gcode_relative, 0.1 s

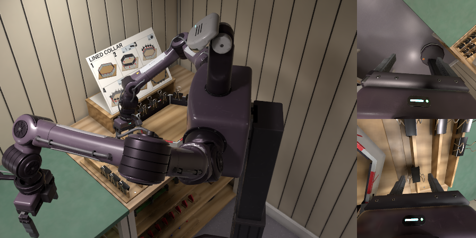R 484 -276 79, 15 23 -96, 54 79 27, 60. L 470 394 467, 0 0 -100, 0 -100 0, 110. Base. Camera 23 898 1313, 13 -74 -67, -99 -17 0

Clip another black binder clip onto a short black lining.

T1 G91 G1 X0.0 Y0.0 Z0.0 A0.0 B0.0 C0.0 S25.9
